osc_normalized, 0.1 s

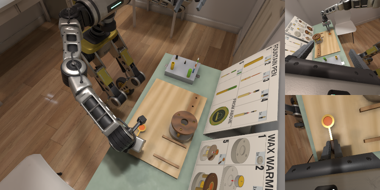R 537 -419 34, -6 37 -93, 99 15 -1, 11. L 429 122 321, 8 -91 -41, -89 12 -43, 110. Camera 715 -628 747, -33 48 -82, 81 58 2

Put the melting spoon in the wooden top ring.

[0.000, 0.001, 0.085, 0.000, 0.000, 0.000, 1.00, 0.000, 0.000, 0.000, 0.000, 0.000, 0.000, -1.00]
